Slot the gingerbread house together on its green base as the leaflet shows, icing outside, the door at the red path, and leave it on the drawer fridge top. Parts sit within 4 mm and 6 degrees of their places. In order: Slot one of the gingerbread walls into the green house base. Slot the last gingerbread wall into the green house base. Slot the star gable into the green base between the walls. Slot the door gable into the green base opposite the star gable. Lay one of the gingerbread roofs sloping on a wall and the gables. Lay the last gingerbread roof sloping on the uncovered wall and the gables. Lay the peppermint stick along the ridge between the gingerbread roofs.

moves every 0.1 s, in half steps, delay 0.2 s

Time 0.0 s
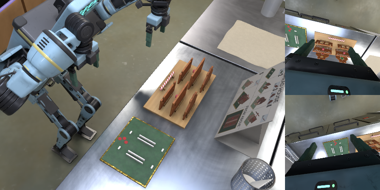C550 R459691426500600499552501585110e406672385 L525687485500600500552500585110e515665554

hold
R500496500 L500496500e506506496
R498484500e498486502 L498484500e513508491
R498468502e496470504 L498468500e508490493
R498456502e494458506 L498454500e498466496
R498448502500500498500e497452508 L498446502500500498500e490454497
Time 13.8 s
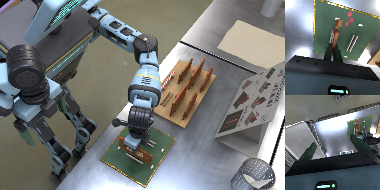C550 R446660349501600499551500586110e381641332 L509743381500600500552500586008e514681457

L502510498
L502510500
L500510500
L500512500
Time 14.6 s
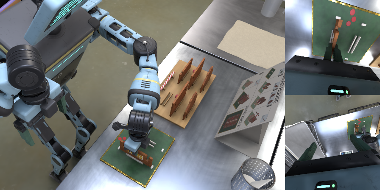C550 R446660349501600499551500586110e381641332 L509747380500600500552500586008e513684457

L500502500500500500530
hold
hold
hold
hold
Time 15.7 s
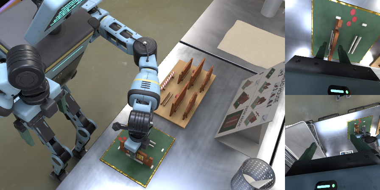C550 R446660349501600499551500586110e381641332 L509746380500600500552500586038e513683457

L516420533500488500500e523448534
L532440560500478500500
L544472585500468500500
L549494599500464500500
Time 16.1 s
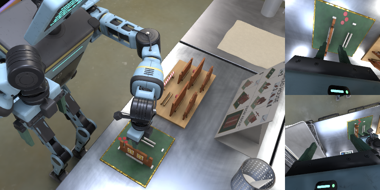C550 R446660349501600499551500586110e381641332 L513731387501600500544500590038e518674464

L551500599500464502500e545488597
L549500599500464502500e537490598
L549500599502462500500e531498600
L549502599502462500500e523498597
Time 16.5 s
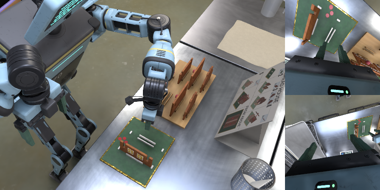C550 R446660349501600499551500586110e381641332 L524730408500600499518501598038e529672486

L551502599502464502500
L551498597500464500500
L549506599502464500500
L549500597502464500500e499500592
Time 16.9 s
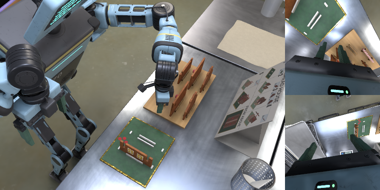C550 R446660349501600499551500586110e381641332 L533730427500600499493501600038e532671502

L549500599500464502500e493502595
L549500599500464500500e488504589
L551500599502464500500e484506583
R500500500 L551502599502462500500e480508582
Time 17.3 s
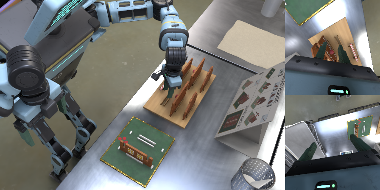C550 R446660349501600499551500586110e381641332 L544731448500600499467501594038e532673523

L551502597500464500500e477506574
L551502599500464500500e475508570
L549500597500464500500e474508562
L549502597502464500500e474510556
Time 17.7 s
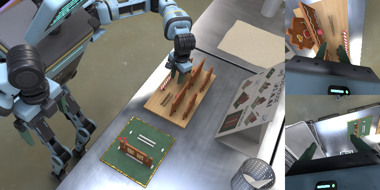C550 R446660349501600499551500586110e381641332 L556731472500600499439501580038e526675544

L551500599502464500500e472508554
L551502597500464500500e475510544
L547506591500466500500e477510540
L531520562502478498500
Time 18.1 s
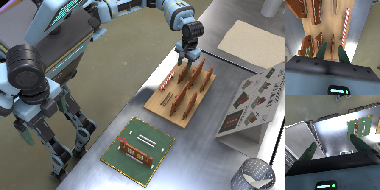C550 R446660349501600499551500586110e381641332 L567731494500600499420500560038e520677556

L514534531502488500500
L507522508
hold
hold
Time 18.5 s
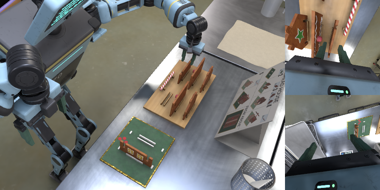C550 R446660349501600499551500586110e381641332 L571736502500600500414500551038e519679559

hold
L500516498500502498500
L500532498
L500540500
L500538502
